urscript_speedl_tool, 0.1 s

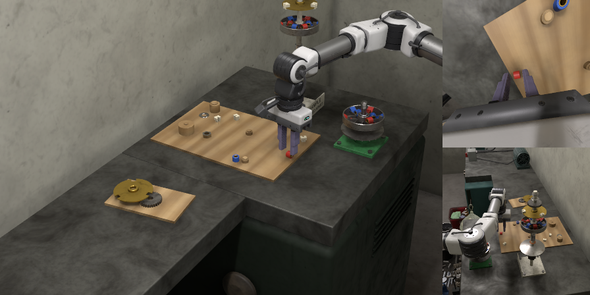R 142 953 1540, 0 100 0, -70 0 71, 27. Base. Camera 1856, -2 52 85, 100 3 0

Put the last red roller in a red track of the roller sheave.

speedl(in_tool([-0.001, -0.004, 0.048, 0.00, 0.00, 0.00]), a=5)
rq_move(192)
set_base([0.000, 0.000, 0.00])
